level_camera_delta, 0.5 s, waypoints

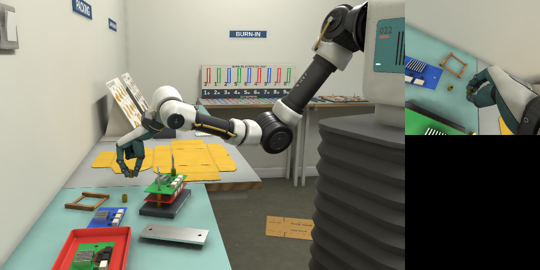R -197 318 929, 0 100 -1, -97 0 24, 5, tips 15 36 125, 25 56 126, 6 56 126, -10 41 60, -21 40 55. Base. Camera 1190, 0 22 97, 100 0 0

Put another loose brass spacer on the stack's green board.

R547420439500500500495t501507498i499497499m500496498r500501498l500500499 B500500500
